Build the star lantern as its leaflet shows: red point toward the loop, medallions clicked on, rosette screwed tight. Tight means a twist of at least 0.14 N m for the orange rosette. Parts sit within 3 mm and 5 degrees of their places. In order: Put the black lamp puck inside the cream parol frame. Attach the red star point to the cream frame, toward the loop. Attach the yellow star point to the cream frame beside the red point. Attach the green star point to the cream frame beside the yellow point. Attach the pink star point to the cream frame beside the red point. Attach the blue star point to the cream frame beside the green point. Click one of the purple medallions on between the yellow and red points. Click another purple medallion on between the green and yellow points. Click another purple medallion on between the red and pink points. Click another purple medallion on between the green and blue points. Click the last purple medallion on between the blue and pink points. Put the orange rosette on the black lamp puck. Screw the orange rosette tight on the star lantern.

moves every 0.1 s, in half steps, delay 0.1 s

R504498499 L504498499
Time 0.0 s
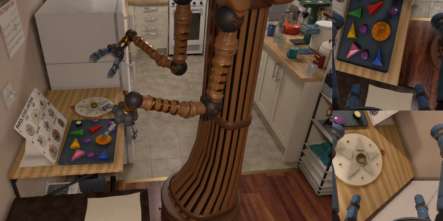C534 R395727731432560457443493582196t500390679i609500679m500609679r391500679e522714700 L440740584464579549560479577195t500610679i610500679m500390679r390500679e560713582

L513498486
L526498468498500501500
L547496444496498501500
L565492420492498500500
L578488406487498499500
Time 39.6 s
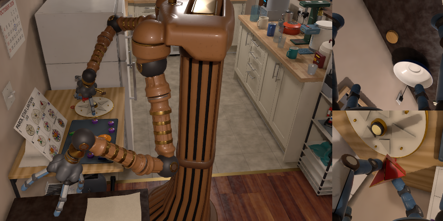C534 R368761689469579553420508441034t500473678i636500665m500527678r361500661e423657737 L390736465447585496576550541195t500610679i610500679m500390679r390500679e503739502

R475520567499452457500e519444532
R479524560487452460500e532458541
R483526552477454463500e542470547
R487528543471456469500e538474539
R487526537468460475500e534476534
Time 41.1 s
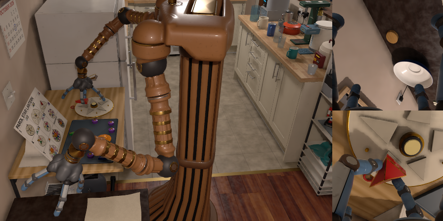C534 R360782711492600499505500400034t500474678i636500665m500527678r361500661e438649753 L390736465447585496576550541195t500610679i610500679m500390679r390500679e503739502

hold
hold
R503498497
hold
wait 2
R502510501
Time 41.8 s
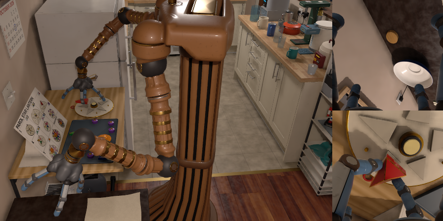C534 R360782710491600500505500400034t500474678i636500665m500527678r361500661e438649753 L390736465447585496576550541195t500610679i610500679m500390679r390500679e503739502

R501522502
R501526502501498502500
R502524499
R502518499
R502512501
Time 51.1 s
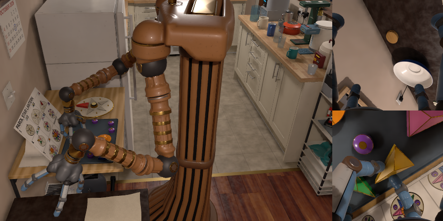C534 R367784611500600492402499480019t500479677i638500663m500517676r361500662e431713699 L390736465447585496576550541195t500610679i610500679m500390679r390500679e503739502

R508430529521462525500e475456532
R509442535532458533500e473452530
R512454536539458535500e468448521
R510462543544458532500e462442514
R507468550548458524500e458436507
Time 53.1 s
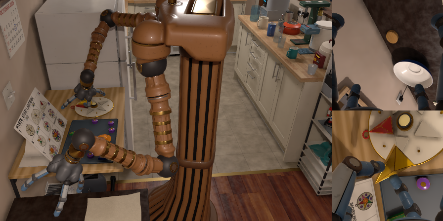C534 R370765678474587542555549432018t500479677i638500663m500517676r360500662e415646729 L390736465447585496576550541195t500610679i610500679m500390679r390500679e503739502

R498528546480458458500e530470542
R498530538477458461500e519472526
R498532530475460468500e519490524
R498536523474460472500
R501538518478464479500
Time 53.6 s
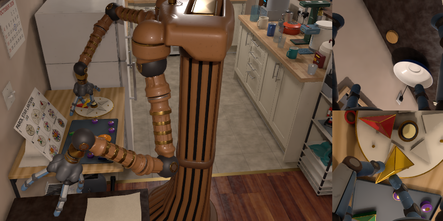C534 R369775688496598517589511457018t500480677i638500663m500517676r360500662e422638738 L390736465447585496577550541195t500610679i610500679m500390679r390500679e503739502

R501536510486472487500e511542509
R504528505494484493500e507542504
R502512501498494499500e505524503
Re502510501
hold
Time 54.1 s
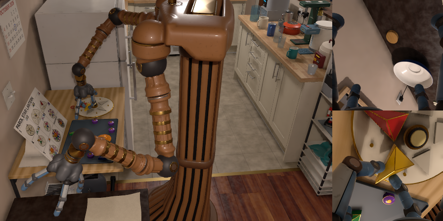C534 R369782690503600508596499473018t500480677i638500663m500517676r360500662e425646742 L390736465447585496577550541195t500610679i610500679m500390679r390500679e503739502

hold
hold
R504512499500500494500
R506524498499500490500
R504528499500502492500
R502524501499502496500
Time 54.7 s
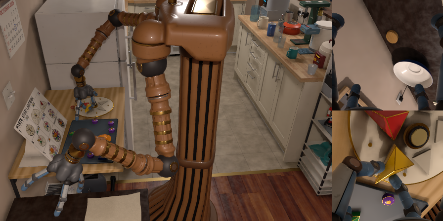C534 R370784689507599508596496473018t500480677i638500663m500517676r360500662e424650741 L390736465447585496576550541195t500610679i610500679m500390679r390500679e503739502

R504518499
R502512501
R502510501
R502508501
R502508501
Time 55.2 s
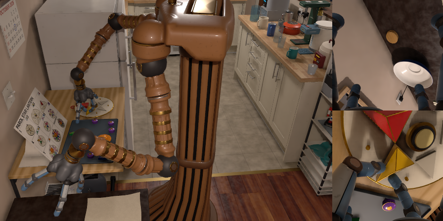C534 R370789689509599507596494472014t500481676i638500663m500515674r360500662e424654739 L390736465447585496576550541195t500610679i610500679m500390679r390500679e503739502

R502510501e501520498
Ri502500497e504518501
hold
hold
hold
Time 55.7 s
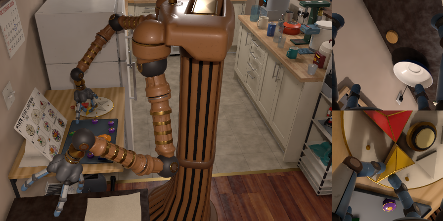C534 R370790689509599507596493472014t500481676i639500661m500514674r360500662e425655740 L390736465447585496576550541195t500610679i610500679m500390679r390500679e503739502

R502500501i502500499
R502490501
R502480501
R502472501
R502474501
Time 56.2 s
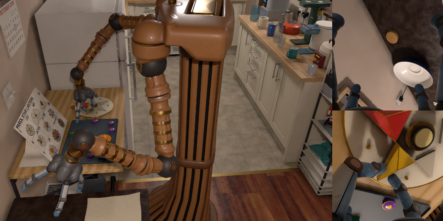C534 R370787689509599507596494472006t500486674i640500660m499511673r360500662e425653741 L390736465447585496577550541195t500610679i610500679m500390679r390500679e503739502

R502482499r500500499
Rr498500498
R502502501
Rr499500499
Rr500500499
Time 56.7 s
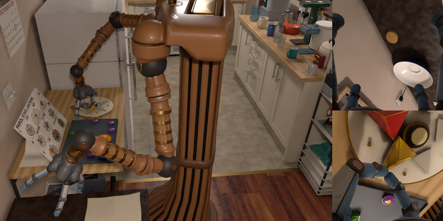C534 R370784689509599507596494472000t500489672i640500660m500504668r359500661e426652741 L390736465447585496576550541195t500610679i610500679m500390679r390500679e503739502

Rr500500499
Rr500500499
R502494501t500492505i502500500m500519511r498500500
R503480503t500484507m500525511
R505468511499500502500t500483505m500529510r498500500
R510464530494498508500t500481503i503500498m500521504r497500498
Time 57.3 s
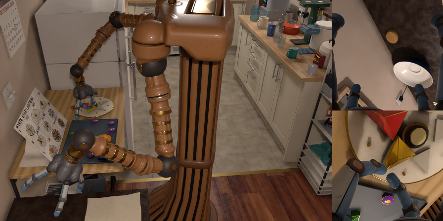C534 R370783690509599507596494472015t500482676i643500660m500516675r357500660e426651742 L390736465447585496576550541195t500610679i610500679m500390679r390500679e503739502

R514472544489496511500m500512501
R511494539489496511500e547494543
R507512525492496508500t500498500i501500499e524506520
R505512509e510508508
hold
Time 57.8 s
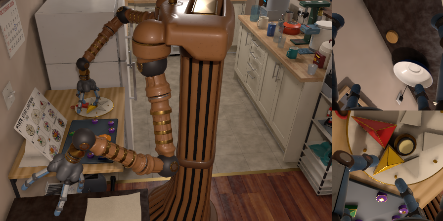C534 R372779698500600500597500476054t500463679i646500658m500536679r355500658e436647752 L390736465447585496576550541195t500610679i610500679m500390679r390500679e503739502

R502498499
hold
hold
R501508502500502500500
R499518504
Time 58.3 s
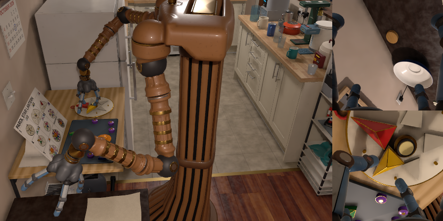C534 R372779698500600500597500475054t500463679i646500657m500537679r355500658e437648752 L390736465447585496576550541195t500610679i610500679m500390679r390500679e503739502

R501526502
R501528502
R502526499
R502520499
R502512499
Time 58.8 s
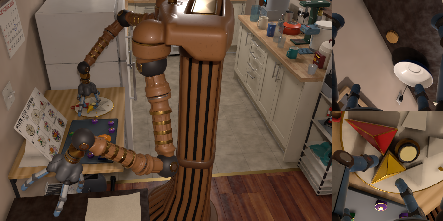C534 R372786698500600500597500475054t500463679i646500657m500537679r355500658e436653751 L390736465447585496577550541195t500610679i610500679m500390679r390500679e503739502

R502506499
hold
hold
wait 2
Rt500503500m500497500
Rt500509500m500491500
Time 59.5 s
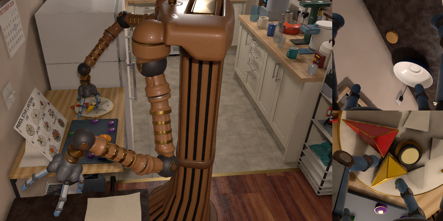C534 R372788698500600500597500475054t500463679i646500657m500537679r355500658e436654751 L390736465447585496576550541195t500610679i610500679m500390679r390500679e503739502

Rt500512500m500488500
Rt500513500m500487500
Rt500502499m500497499
Rt500506497i497500503m500490495r503500503
Rt500511493i493500506m500483490r508500506
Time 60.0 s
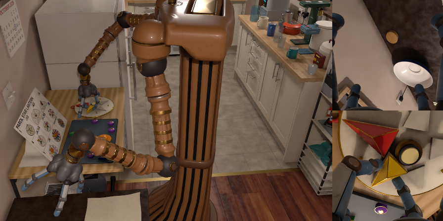C534 R372788698500600500597500475034t500474679i646500657m500527680r354500658e436654751 L390736465447585496576550541195t500610679i610500679m500390679r390500679e503739502

Rt500515493i492500506m500479489
Rt500514493i492500506r508500506
Rt500514493i492500506r508500506
Ri492500505m501479489r508500505
Ri492500505r508500505
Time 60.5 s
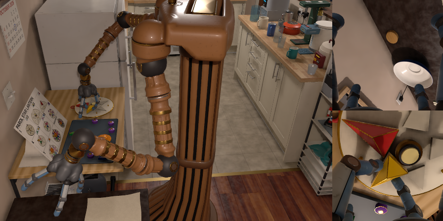C534 R372788698500600500597500475031t500475678i635500666m500525678r366500667e436654751 L390736465447585496576550541195t500610679i610500679m500390679r390500679e503739502

Rt500515492i492500505r508500505
Ri503500497m500478488r497500497
Ri503500497r497500497
Ri503500497r497500497
Ri505500496r495500496
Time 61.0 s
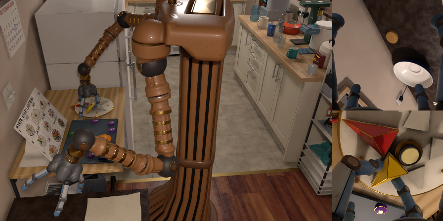C534 R372788698500600500597500475030t500475678i631500667m500525678r370500668e436654751 L390736465447585496576550541195t500610679i610500679m500390679r390500679e503739502

Ri506500495r494500496
Ri507500495r494500495
Ri506500495r494500495
hold
hold
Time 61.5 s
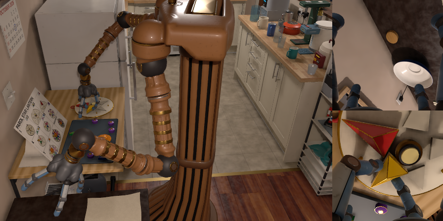C534 R372788698500600500597500475030t500475678i638500662m500525678r363500663e436654751 L390736465447585496576550541195t500610679i610500679m500390679r390500679e503739502

hold
R502484499
R503466497e499474504
R501452489500502500500e497466503
R499452482e491472496
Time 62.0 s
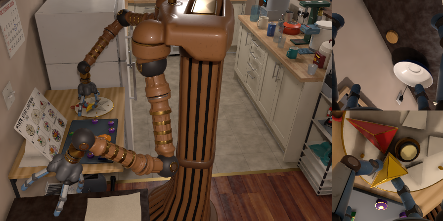C534 R372784698500600500597500475030t500475678i639500661m500525678r361500661e436652752 L390736465447585496577550541195t500610679i610500679m500390679r390500679e503739502

R500482484
R499514490500502500500
R500518494
R502506499500500500500
hold
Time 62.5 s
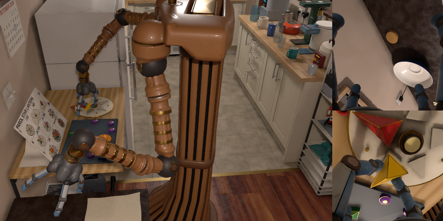C534 R371782695500600500596500473030t500475678i639500661m500525678r361500661e435650751 L390736465447585496577550541195t500610679i610500679m500390679r390500679e503739502

hold
hold
hold
R500510500499500502500
R500522500
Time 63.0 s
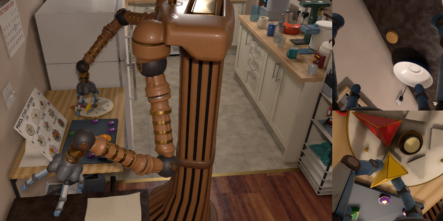C534 R371782695500600500596500473030t500475678i639500661m500525678r361500661e435650751 L390736465447585496576550541195t500610679i610500679m500390679r390500679e503739502

R502526499499500502500
R502524499
R502518499
R502514499
R502510501
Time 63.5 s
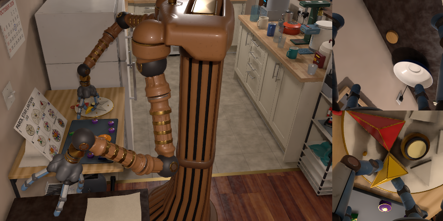C534 R371789694499600499596501473030t500475678i639500661m500525678r361500661e435656750 L390736465447585496576550541195t500610679i610500679m500390679r390500679e503739502

R502508501
R502504499
R502502499
R502502499
hold
hold
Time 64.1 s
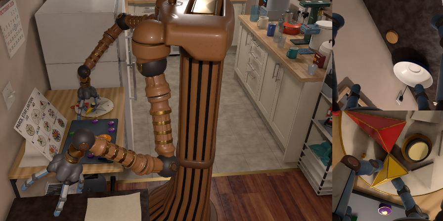C534 R371790695498600499596501473031t500475678i639500661m500525678r361500661e435657750 L390736465447585496576550541195t500610679i610500679m500390679r390500679e503739502

R502498501t500508497m500489495
Rt500501500i500499500m500499500
Rt500499500i500499500m500501500
Rt500498500i500501500m500501500
Rt500498499i500501500m500502499
Rt500497499m500502499
R502498499t500491500i503500499m500510500r497500499
Rt500490501i501500501r499500500
Ri505500498r495500498
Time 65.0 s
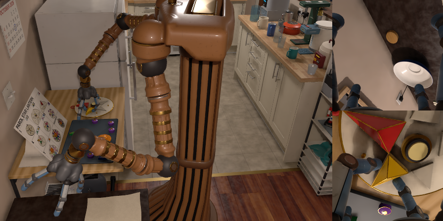C534 R371790695498600499596501473045t500468678i641500660m500532678r359500660e435657750 L390736465447585496576550541195t500610679i610500679m500390679r390500679e503739502

R502496499i504500498r496500498e495494497
R502482499e493484498
R502464501i501500499r499500499
R502444501
R502432499
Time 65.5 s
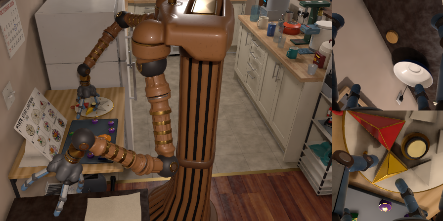C534 R371785695498600499596502473056t500462679i645500659m500537679r355500659e436651751 L390736465447585496577550541195t500610679i610500679m500390679r390500679e503739502

R502430501i503500497r497500498
R502438501e502458506
R502458499r498500498
R500476500
R502490499
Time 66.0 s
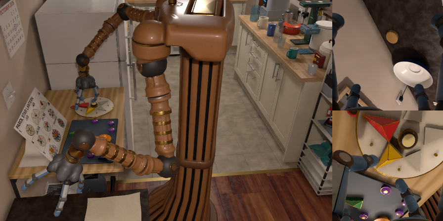C534 R371770695498600499596502473056t500462679i643500660m500537679r354500657e437642753 L390736465447585496576550541195t500610679i610500679m500390679r390500679e503739501

hold
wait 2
Rm500501500
Rt500490503i499500501m500511503r505500504
Rt500470506i487500509m500534507r516500512
Rt500446504i479500514m500554504r528500518
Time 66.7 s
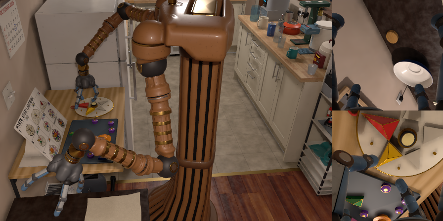C534 R371769694498600499596501473059t500461680i643500660m500539679r355500658e437641753 L390736465447585496576550541195t500610679i610500679m500390679r390500679e503739501

Rt500445499i474500515m500556498r531500517
Rt500460494i477500511m500544493r523500511
Rt500477494
Rt500488496m500511497
hold
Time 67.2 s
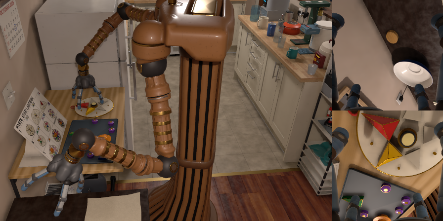C534 R371769694498600499596501473192t500395680i612500678m500606680r389500678e437641753 L390736465447585496576550541195t500610679i610500679m500390679r390500679e503739501

hold
R501492489499512504500t500508500i497500500m500497500r504500500
R502488479501526512500t500515500i491500500m500491500r509500500
R505486472502536522500t500513500i488500500m500488500r513500500e515518510
R506488467500542531500t500509500i488500500m500489500r512500500e528534519
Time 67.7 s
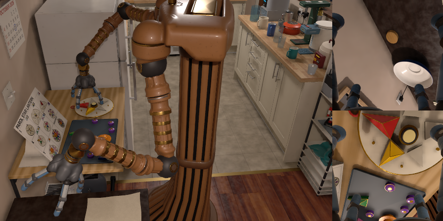C534 R371768692494600500593505464190t500397679i606500679m500606679r394500679e438641754 L390736465447585496577550541195t500610679i610500679m500390679r390500679e503739501

R507490465496546538500t500505500i489500500m500489500r512500500e537550523
R506490461491548544500t500505500i489500500m500489500r512500500e551578526
R505490459485548545500t500505500i489500500m500489500r512500500
R505494457479550545500t500506500i489500500m500489500r512500500
R502494454472552541500t500507500i488500500m500489500r512500500
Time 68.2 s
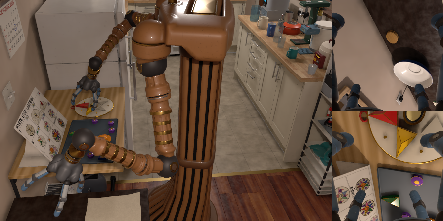C534 R370765682461592504563530428160t500408679i588500679m500588679r414500679e450658760 L390736465447585496577550541195t500610679i610500679m500390679r390500679e503739502

R501494452466552536500t500508500i488500500m500488500r512500500
R499496451461552525500t500508500i488500500m500488500r512500500
R498498449456552514500t500509500i488500500m500488500r512500500
R498500447454552506500t500509500i488500500m500488500r512500500
R496500447454550504500t500509500i488500500m500488500r512500500
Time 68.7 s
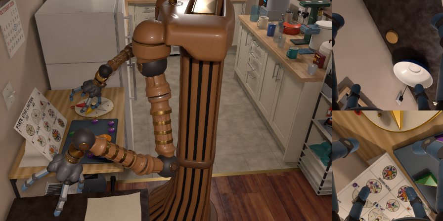C534 R369763668439580501507507400128t500422679i569500679m500569679r433500679e470699751 L390736465447585496577550541195t500610679i610500679m500390679r390500679e503739502

R496502447453550502500t500509500i488500500m500488500r512500500
R497504451452550501500t500511500i488500500m500488500r512500500
R496504449452550499500t500512500i488500500m500488500r512500500
R497506451452552499500t500512500i488500500m500487500r512500500
R498508453454552498500t500512500i489500500m500489500r505500500
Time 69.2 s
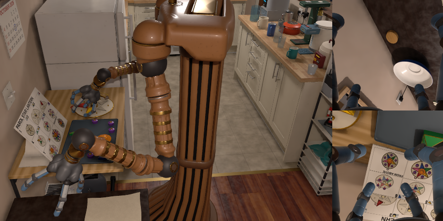C534 R367764655439579495464467413099t500436679i554500679m500554679r448500679e479721735 L390736465447585496577550541195t500610679i610500679m500390679r390500679e503739502

R498510455453550496500t500512500i494500500m500494500r505500500
R498514455454550492500t500512500i496500500m500496500r503500500
R495514460457552487500t500501500i498500500r502500500
R495512466466546482500t500504498i490500497m500491497r510500497
R497510474476536482500t500503500i499500500m500499500r501500500
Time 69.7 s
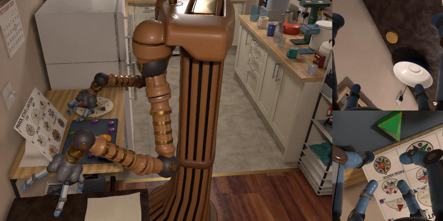C534 R365767642441580490428442462071t500453679i543500679m500543679r456500679e489740706 L390736465447585496576550541195t500610679i610500679m500390679r390500679e503739502

R499510482482530480500t500504500m500501500
R500510485484528479500t500502501e465504462
R499510488488526480500i498500499m500498499r502500499e443486505
R497508488492524479500t500506498i489500496m500489496r511500496e430476525
R497506490492524477500t500502500i501500500m500501500r499500500e426472526
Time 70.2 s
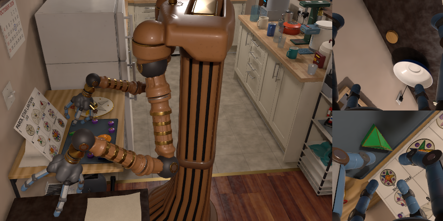C534 R365771636455589491411454496067t500455679i542500679m500542679r458500679e482743692 L390736465447585496576550541195t500610679i610500679m500390679r390500679e503739502

R497508488491526475500e422468525
R494512487494534471500e404454526
R494516485496540464500e388442522
R492520488497546459500e398448497
R494524491500548461500e419462470
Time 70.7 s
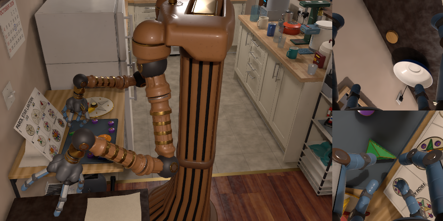C534 R364775632478598496406480526066t500457679i542500679m500542678r458500678e458733698 L390736465447585496576550541195t500610679i610500679m500390679r390500679e503739502

R498524494501540473500
R501522498502530485500
R502516501500516494500
hold
R503500503
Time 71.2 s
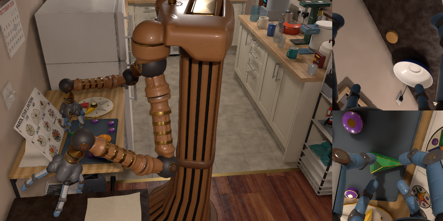C534 R363781631501600500417500556066t500457679i542500679m500542678r458500678e446728692 L390736465447585496576550541195t500610679i610500679m500390679r390500679e503739502

R503498503501500502500
hold
hold
R498500501498500507500
R494502500496500516500
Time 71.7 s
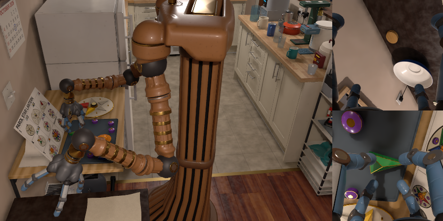C534 R363781631500600500417500556066t500457679i542500679m500542678r458500678e446728692 L390736465447585496577550541195t500610679i610500679m500390679r390500679e503739502

R492504500497500519500
R492506500497500519500
R496512499498500515500
R498518501498500509500
R500520500499500504500
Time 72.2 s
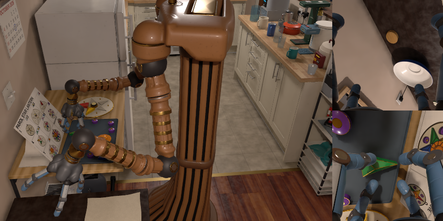C534 R360783630485599498418489557066t500457679i542500679m500542678r458500678e454732693 L390736465447585496576550541195t500610679i610500679m500390679r390500679e503739502

R501520502
R502520501
R502516501e503500503
R502512501e501500504
R503506503e501500502
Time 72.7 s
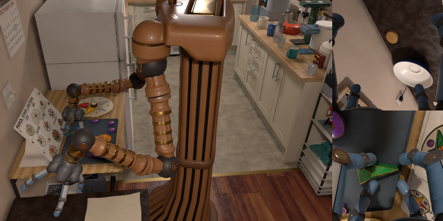C534 R360789630483599497418488557066t500457679i542500679m500542678r458500678e456734692 L390736465447585496577550541195t500610679i610500679m500390679r390500679e503739502

R507502502e502500501
R509500504
R513500503499500496500
R514500505500500492500
R512502505503500489500
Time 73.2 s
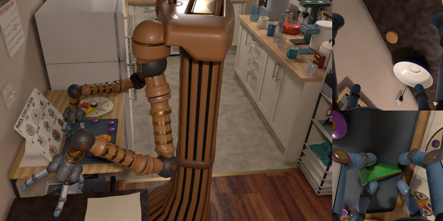C534 R361790631484599497418489557066t500457679i542500679m500542678r458500678e457734692 L390736465447585496576550541195t500610679i610500679m500390679r390500679e503739502

R509502504504500484500
R507502502503500482500
R504502501503500482500
hold
hold
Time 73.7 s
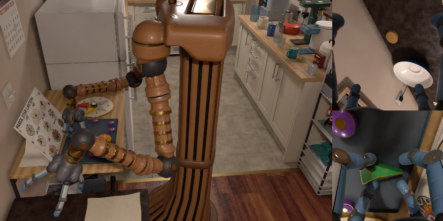C534 R364791631498600500418499557066t500457679i542500679m500542678r458500678e450731691 L390736465447585496576550541195t500610679i610500679m500390679r390500679e503739502

hold
Rt500501500i499500500m500499500r501500500
Rt500507500i493500500m500494500r506500500
Rt500511500i488500500m500489500r511500500
Rt500512500i488500500m500489500r511500500
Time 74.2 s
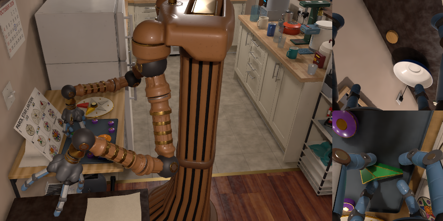C534 R364791631500600500418499557063t500459679i541500679m500541678r458500679e449730691 L390736465447585496576550541195t500610679i610500679m500390679r390500679e503739502

Rt500513500i488500500m500489500r513499500
Rt500514499i488500500m500488500r515497499
Rt500516498i488500500m500488500r517496498
R502502501500500500500t500517498i489500500m500488500r520494497
Rt500512497i494500499m500500499r520493496
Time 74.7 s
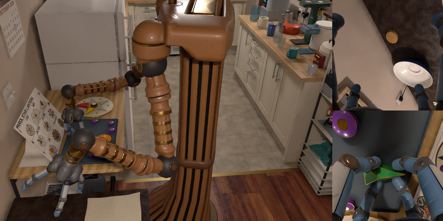C534 R364791631500600500418500557037t500469682i522500679m499526680r464508683e449730691 L390736465447585496576550541195t500610679i610500679m500390679r390500679e503739502

R503486503t500514496i496500499r517492496
R504464505t500512495m501498498
R505436511498490507500t500514494i493500497m501488496r518489492e499494521
R513418517498476515500t500517492i489500494m501482494r523488489
R519428526498470523500t500519491i486500493m500481492r526488488e543516530
